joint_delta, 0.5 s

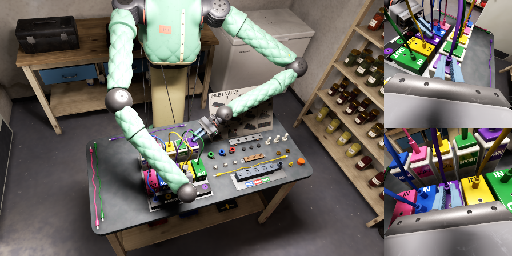R joints 75 7 -113 49 -53 116 -147, 754 -29 87, -87 -17 -46, -19 98 -1, 13. L joints 54 58 -91 123 -145 14 23, 609 83 147, 39 -80 -46, -90 -43 -1, 13. Torso joints 865. Base. Camera 1426 -118 1210, -64 14 -76, 13 99 8

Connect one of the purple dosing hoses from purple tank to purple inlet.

R492496496491488482490487 L502491489488524512481487 T497
